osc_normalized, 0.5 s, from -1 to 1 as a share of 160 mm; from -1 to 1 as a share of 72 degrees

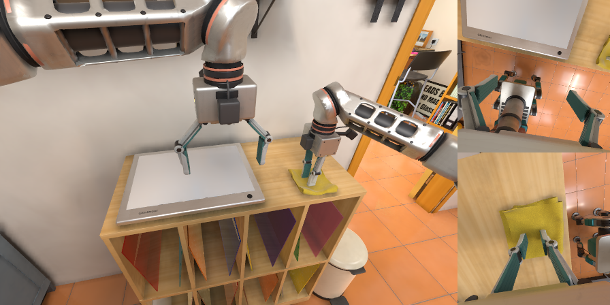R 609 -381 882, 0 0 -100, -100 0 0, 30. L 489 -77 1072, 0 0 -100, 0 -100 0, 144. Camera 150 -17 1351, 80 -16 -58, -20 -98 0

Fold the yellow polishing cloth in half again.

[0.099, -0.350, 0.000, 0.004, 0.002, -0.212, 0.58, 0.000, 0.000, 0.000, 0.000, 0.000, 0.000, -1.00]
